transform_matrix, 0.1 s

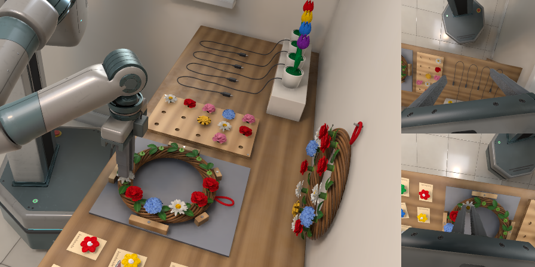R 299 -580 77, 0 -1 -100, 34 94 -1, 14. L 441 -10 313, 0 0 -100, 0 100 0, 128. Camera 346 -1194 728, 14 75 -65, 99 -8 12
right matrix: -0.939 0.343 -0.001 0.299 0.343 0.939 -0.006 -0.580 -0.001 -0.006 -1.000 0.077; gripper: 0.014
left matrix: -1.000 0.000 -0.002 0.441 0.000 1.000 0.002 -0.010 0.002 0.002 -1.000 0.313; gripper: 0.128

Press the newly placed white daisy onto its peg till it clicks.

right matrix: -0.939 0.343 -0.001 0.298 0.343 0.939 -0.005 -0.579 -0.001 -0.005 -1.000 0.062
left matrix: -1.000 -0.001 -0.003 0.441 -0.001 1.000 0.002 -0.010 0.003 0.002 -1.000 0.313
